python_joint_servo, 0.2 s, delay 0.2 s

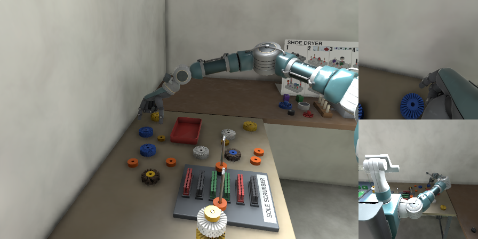R joints 103 47 -121 59 114 -35 27, 738 -321 75, 9 36 -93, 97 -25 0, 56, tips 16 -1 125, 15 95 126, 6 43 74, -10 40 66, -21 39 60. Torso joints 592. Base. Camera 501 574 538, 12 -88 -45, -99 -14 1
arm.servo_j([1.804, 0.814, -2.118, 1.036, 1.989, -0.606, 0.465])
arm.gripper.move(0.056)
arm.move_thumb(0.016, -0.001, 0.125)
arm.move_index(0.015, 0.095, 0.126)
arm.move_middle(0.006, 0.043, 0.074)
arm.move_ring(-0.010, 0.040, 0.066)
arm.move_little(-0.021, 0.039, 0.060)
torso.move(0.592)
base.move(0.000, 0.000, 0.000)

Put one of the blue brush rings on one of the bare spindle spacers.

arm.servo_j([1.742, 0.779, -2.077, 0.915, 2.022, -0.612, 0.416])
arm.move_ring(-0.010, 0.041, 0.066)
